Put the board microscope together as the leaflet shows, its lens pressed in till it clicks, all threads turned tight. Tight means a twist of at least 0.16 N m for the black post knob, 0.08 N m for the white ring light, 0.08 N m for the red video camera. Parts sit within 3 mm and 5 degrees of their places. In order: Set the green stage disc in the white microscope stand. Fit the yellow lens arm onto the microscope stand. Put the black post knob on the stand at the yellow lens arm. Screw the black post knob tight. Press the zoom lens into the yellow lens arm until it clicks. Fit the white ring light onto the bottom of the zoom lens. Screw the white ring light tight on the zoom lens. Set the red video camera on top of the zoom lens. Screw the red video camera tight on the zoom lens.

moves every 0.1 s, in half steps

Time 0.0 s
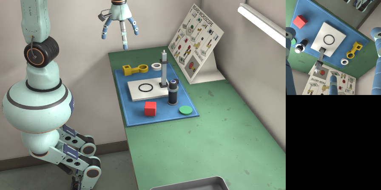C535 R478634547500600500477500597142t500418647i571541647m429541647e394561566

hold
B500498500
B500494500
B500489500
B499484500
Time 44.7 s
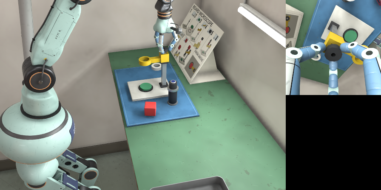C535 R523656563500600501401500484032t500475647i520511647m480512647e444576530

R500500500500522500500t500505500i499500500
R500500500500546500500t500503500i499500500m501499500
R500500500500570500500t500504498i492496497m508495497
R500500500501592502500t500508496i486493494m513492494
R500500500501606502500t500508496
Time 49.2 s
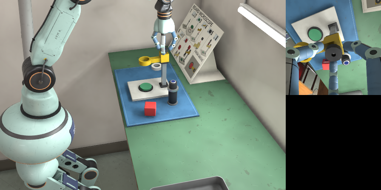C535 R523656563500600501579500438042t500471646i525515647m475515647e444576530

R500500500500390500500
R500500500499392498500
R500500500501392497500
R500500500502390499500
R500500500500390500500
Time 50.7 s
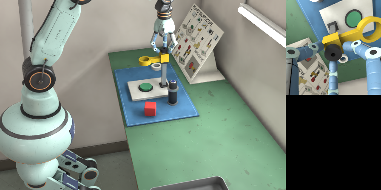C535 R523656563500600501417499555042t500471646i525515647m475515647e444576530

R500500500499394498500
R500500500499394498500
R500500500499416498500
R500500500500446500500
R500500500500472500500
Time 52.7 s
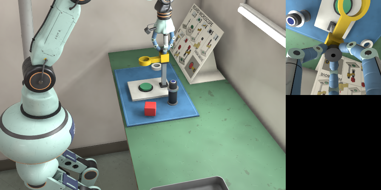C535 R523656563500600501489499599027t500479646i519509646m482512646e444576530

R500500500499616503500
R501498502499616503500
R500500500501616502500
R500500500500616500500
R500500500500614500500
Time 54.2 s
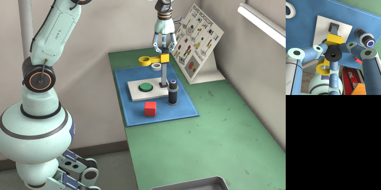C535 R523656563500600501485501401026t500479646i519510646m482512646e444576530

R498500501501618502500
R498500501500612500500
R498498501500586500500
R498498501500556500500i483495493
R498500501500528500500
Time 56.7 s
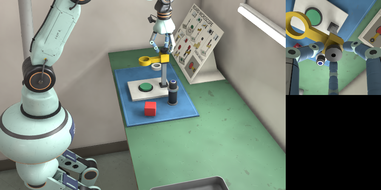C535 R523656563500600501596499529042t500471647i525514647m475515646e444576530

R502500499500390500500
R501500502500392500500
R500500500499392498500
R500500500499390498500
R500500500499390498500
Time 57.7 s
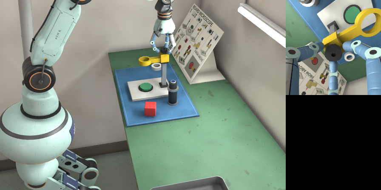C535 R523656563500600501428499569042t500471647i525514647m475515646e444576530

R500500500499394498500
R500500500500418500500
R500500500500444500500
R500500500500472500500
R500500500500492500500
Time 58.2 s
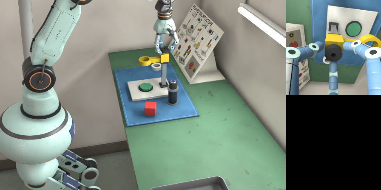C535 R523656563500600501402500520042t500471647i525514647m475515646e445577531

hold
hold
R500500500500502500500t500505500i495498500m508495500
R500500500500506500500
R500500500500512500500t500505500i495497500m504498500
R500500500500524500500t500505500i495497500
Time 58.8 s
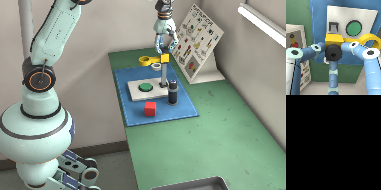C535 R523656563500600501403500523032t500476647i522513647m480512647e445577531

R499500498500546500500t500505500i495497500m499500500
R500500500500568500500t500504498i494497497m506495497
R500500500500582500500t500507496i490495494m513491494
R500500500500588500500t500510494i486493492m516489492
R500500500501590502500t500511495i486492493m516490492
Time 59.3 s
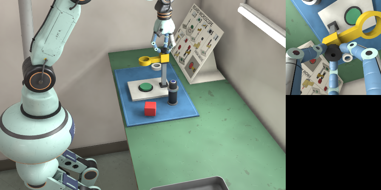C535 R523656563501600501437500578027t500478646i519511646m482512646e444576530

R500498500501592502500t500512495i485492493m516489492
R500498500499592503500t500513494i483492491m517489490
R499498498499592503500t500514494i482491491m518488490
R499498498500592500500
R497498499500590500500m518487490
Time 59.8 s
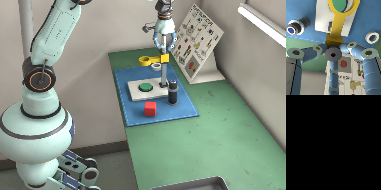C535 R523657563500600501520499598027t500479646i519510646m482512646e444576530

R498498501501588502500
R500500500501586502500
R500498500501588502500
R498498501501588502500
R498500501500586500500
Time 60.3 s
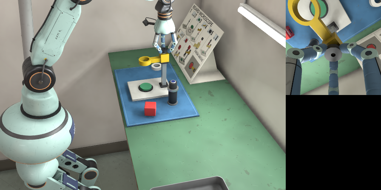C535 R523657563500600501586499551026t500478646i518510646m482511646e444576530

R498500501500588500500
R498498501501588502500
R500498500501586502500
R498500501501586502500
R499500503501588502500
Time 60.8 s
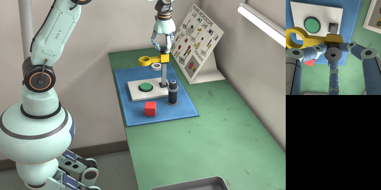C535 R523657563500600501598500480027t500478646i519510646m483512646e444576530

R501500502501590502500m517485490
R501500502500584500500i479494490m515484490
R501500504500564500500
R503500501500474500500i477497490m512484491
Ri476499490m512483491
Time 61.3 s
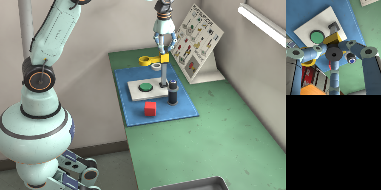C535 R523657563500600501574501433026t500478646i521508646m483511646e444576530

hold
Ri480496490m517488490
hold
R499500498500510500500
R499500498500530500500
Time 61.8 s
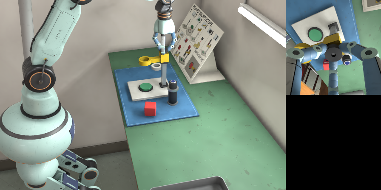C535 R523657563500600501575501434026t500478646i520509646m482510646e445577530

R499500498500540500500
R502500499500534500500
R502500499500524500500i477499490m514484490
hold
Ri477502491m513482490
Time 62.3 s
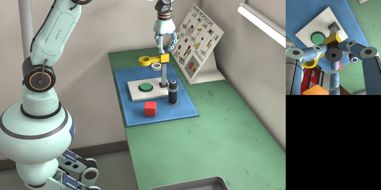C535 R523657563500600501559501420027t500478646i521506646m484514646e445577530

hold
Rt500514493i477503491m513481490
Rt500508497i487501496m509491496
Rt500501500i499500500m501499500
Rt500498500i502501500m498501500
Rt500496500i503502500m496501500
Rt500491500i507506500m491504500
Rt500486500i510511500m487505500
Rt500490500i507509500m490503500
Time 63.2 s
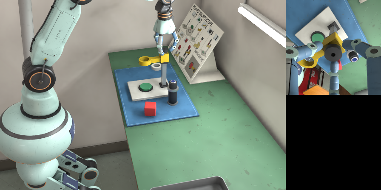C535 R523657563500600501559501419050t500466647i529514646m474518646e445577530

Rt500496500m493501500
hold
hold
R500498500i500501501
R500492500
R501482496
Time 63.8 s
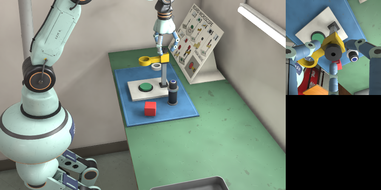C535 R523656563500600501559501419056t500464647i532518647m469518646e444576530

R504474486
R509474470500498500500
R514480450
R520494431500496500500
R522516418
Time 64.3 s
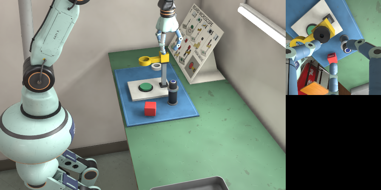C535 R525651554500600501560501420056t500464647i531518647m469518646e444575527

R522540418500496500500
R523564426
R518578442497498499500
R511578463497498499500
R504564480
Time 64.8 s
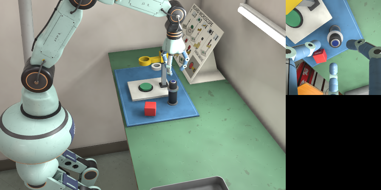C535 R531666535500600501563501422056t500464647i531518647m469518646e450578522

R501542491
R501522497
R500508500
hold
hold
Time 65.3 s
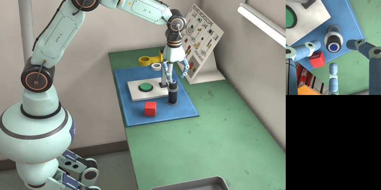C535 R531674533500600500563500422056t500464647i531518647m469518646e451580522

R500510500
R502522499
R502536499
R499544498
R500536500
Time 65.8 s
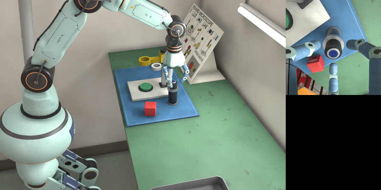C535 R532681533500600500563500422056t500464647i531518647m469518646e454582522

R500522500
R500510500
R500504500
hold
hold
Rt500505500i495497500m504498501
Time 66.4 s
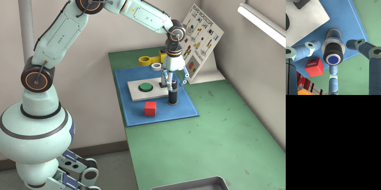C535 R532684533500600500563500422056t500464647i531518647m469518646e455583522

hold
Rt500505500i495497500m504498500
Rt500505500i495497500m505497500
Rt500505500i495497500m505497500
Rt500505500i495497500
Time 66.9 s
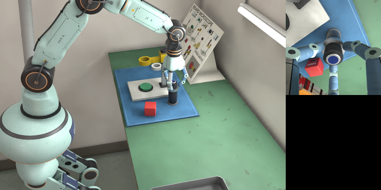C535 R532684533500600500563500422040t500472647i524514647m475515647e455583522

Rt500505500i495497500m505497500
Rt500505500i495497500m505497500
Rt500499500i499500500m505497500
Rt500506498i492495497m507496497
Rt500518492i477487487m522487488
Rt500524488i471483481m528484482
hold
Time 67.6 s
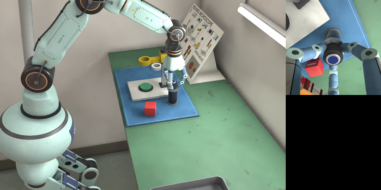C535 R532684533500600500563500422029t500477646i519511646m480512647e455583522

hold
R500492500m526484483
R498482501
R496462499
R490444501
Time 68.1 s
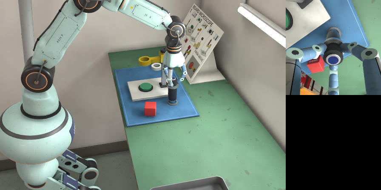C535 R531679533500600500563500422029t500477646i519511646m480512646e453581522

R480422504t500525487i470481479m530482479
R473406506t500527485i467480475m533480476
R464402513t500530482i464478471m535479472
R458400519500498500500
R452404528
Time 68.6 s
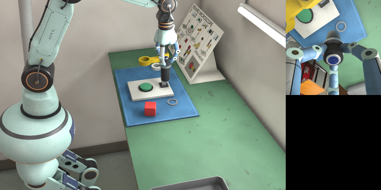C535 R522653537501600500563500423029t500478646i519511646m481512646e440572521

R447412538500500500500t500529483
R443426551
R441440560
R442456564
R446472563
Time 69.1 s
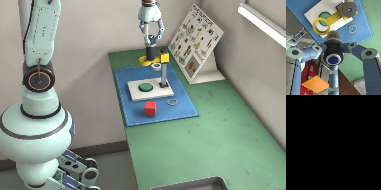C535 R506637552501600500563499423029t500478646i519511646m481512646e425566521

R457488551502500499500
R471500534
R484504517
R497504505
R500504500
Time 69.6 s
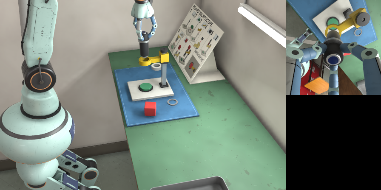C535 R501637558502600501563499423029t500478646i519511646m481512646e421565521

hold
hold
hold
R501506502
R501514502
R501522502
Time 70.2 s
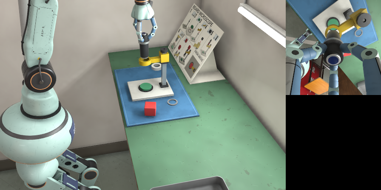C535 R500639558502600501563500423029t500478646i519511646m481512646e422565522

R501528502
R501534502499500498500
R498538501
R497544499
R499548498
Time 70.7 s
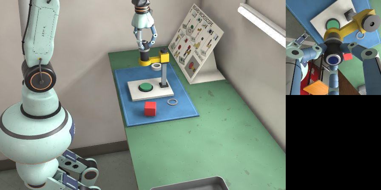C535 R501649559502600500563499423029t500478646i519511646m481512646e423565522

R502550499
R500546500
R499536498
R499526498
R500520500i465477471m534478472
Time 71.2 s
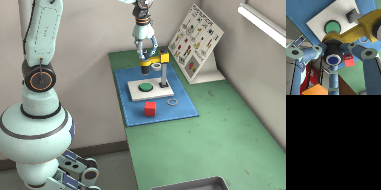C535 R501660559503600501563499423028t500478646i519511646m481512646e426566524

R499524498
R499528498
R499528498t500530483i464480472m535480473
R500528500
hold
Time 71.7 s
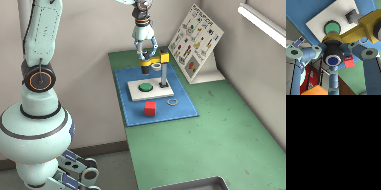C535 R501661559503600501563499423028t500477645i519511645m481511645e426566524

hold
R500522500
R500516500
R500506500
R500498500
R497492499
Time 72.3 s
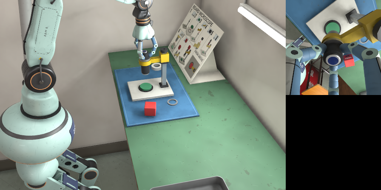C535 R501660559503600501563499423028t500477645i519511645m481511645e426567524

R497490499
R498490501
hold
hold
R498498501
hold
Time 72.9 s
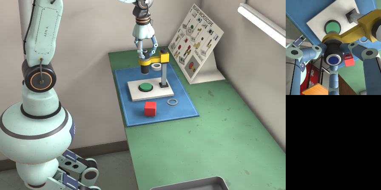C535 R501660559502600500563499423028t500477645i519511646m481512645e426566524

hold
hold
R500498500
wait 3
Rt500528485i465480474m533480476
R498500501t500514494i481489490m518489491
Rt500499500i500500501m501500500
Rt500498500i502501500m499501500
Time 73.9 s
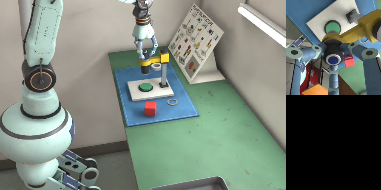C535 R501660559502600500563499423030t500476646i520511646m480512646e426566524

Rt500496500i503502500m497502500
Rt500488500i511506499m490506500
Rt500476500i524514499m477513500
Rt500478500i521512500
Rt500486500i513508500
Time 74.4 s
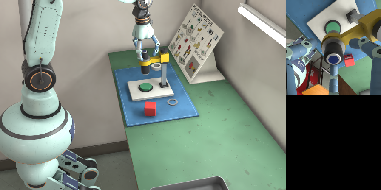C535 R501660559502600500563499423075t500454646i540523646m462523647e426566524

Rm494503500
hold
R499494498
R499488498
R500478500
